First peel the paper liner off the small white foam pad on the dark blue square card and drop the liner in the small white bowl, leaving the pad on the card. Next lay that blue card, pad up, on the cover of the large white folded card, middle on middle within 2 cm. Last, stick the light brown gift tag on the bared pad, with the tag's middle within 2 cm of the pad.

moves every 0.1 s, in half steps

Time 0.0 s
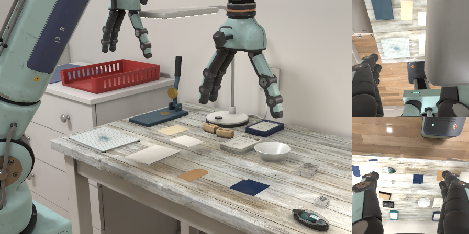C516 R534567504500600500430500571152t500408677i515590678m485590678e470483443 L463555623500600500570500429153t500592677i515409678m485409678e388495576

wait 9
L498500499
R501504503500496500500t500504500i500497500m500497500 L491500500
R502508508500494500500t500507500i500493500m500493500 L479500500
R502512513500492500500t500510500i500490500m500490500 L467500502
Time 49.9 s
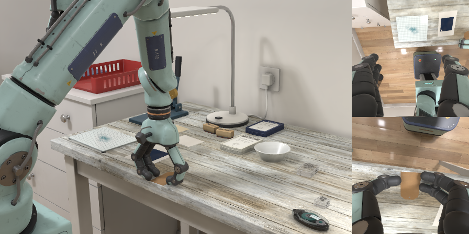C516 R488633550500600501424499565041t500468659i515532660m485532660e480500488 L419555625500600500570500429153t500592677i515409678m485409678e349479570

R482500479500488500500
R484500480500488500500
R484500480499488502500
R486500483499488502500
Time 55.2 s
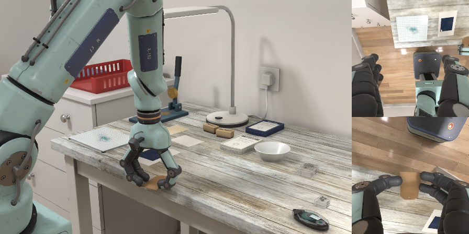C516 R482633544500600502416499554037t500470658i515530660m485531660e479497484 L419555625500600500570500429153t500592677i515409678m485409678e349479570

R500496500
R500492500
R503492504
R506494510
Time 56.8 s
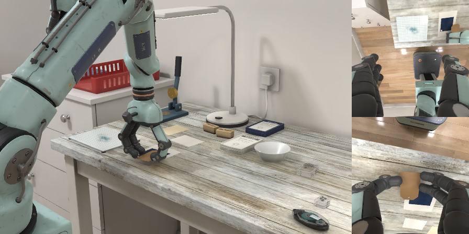C516 R476627581500600501422499563037t500470658i515530660m485531660e474507505 L419555625500600500570500429153t500592677i515409678m485409678e349479570

R469500567500506500500
R468502558502506501500
R469504547502506501500
R471504539500506500500
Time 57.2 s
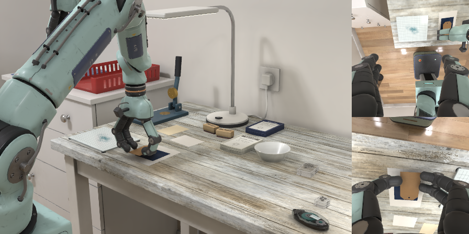C516 R470628592499600501425499566037t500470658i515530660m485531660e469512515 L419555625500600500570500429153t500592677i515409678m485409678e349479570

R479508529500504500500
R484510521
R491510511
R495508504
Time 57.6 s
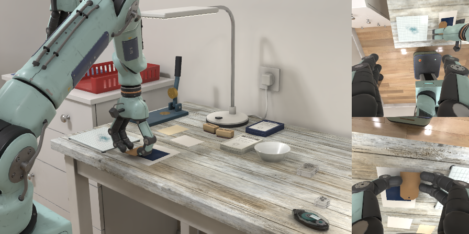C516 R467630596499600500426499567037t500470658i515530660m485531660e466515519 L419555625500600500570500429153t500592677i515409678m485409678e349479570

R500504500
hold
hold
R500500500
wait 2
R500504500
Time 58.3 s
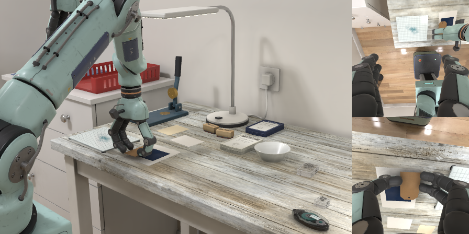C516 R467630596499600501426499567037t500470658i515530660m485531660e467515519 L419555625500600500570500429153t500592677i515409678m485409678e349479570

R500508500499500497500
R500510500
R500508500498500499500
R500506500
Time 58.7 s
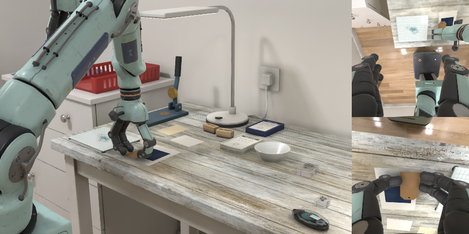C516 R467632596500600500426500567037t500470658i515530660m485531660e466516520 L419555625500600500570500429153t500592677i515409678m485409678e349479570

R500504500
R500504500
hold
hold
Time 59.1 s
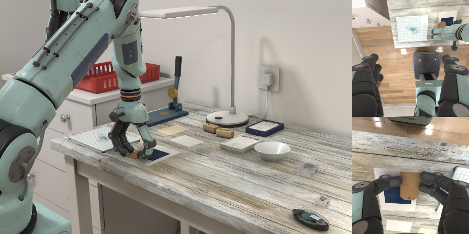C516 R467632596500600500426500567037t500471658i515530660m485531660e466517521 L419555625500600500570500429153t500592677i515409678m485409678e349479570

hold
hold
hold
hold
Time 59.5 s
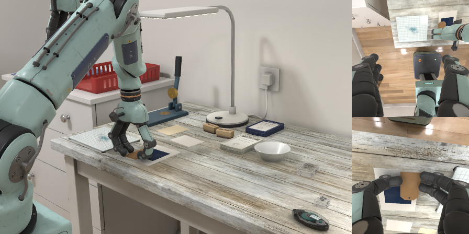C516 R467632596500600500426500567037t500471658i515530660m485531660e466517521 L419555625500600500570500429153t500592677i515409678m485409678e349479570

hold
hold
hold
hold
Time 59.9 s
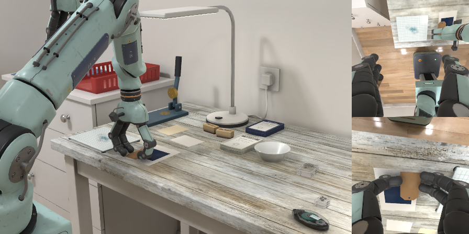C516 R467632596500600500426500567037t500471658i515530660m485531660e466517521 L419555625500600500570500429153t500592677i515409678m485409678e349479570

hold
hold
Rt500498501i500501501m500501501
Rt500494501i500504501m500503501
